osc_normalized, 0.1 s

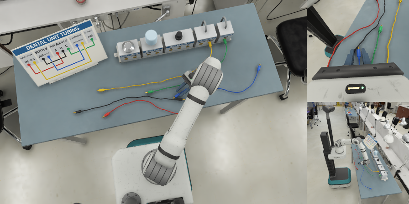R 428 -183 49, -36 69 -62, 89 45 -1, 23. Base. Camera 108 18 1367, 21 -3 -98, -16 -99 0

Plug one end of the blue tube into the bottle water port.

[-0.006, 0.010, -0.047, 0.000, 0.000, 0.000, 0.64, 0.000, 0.000, 0.000]
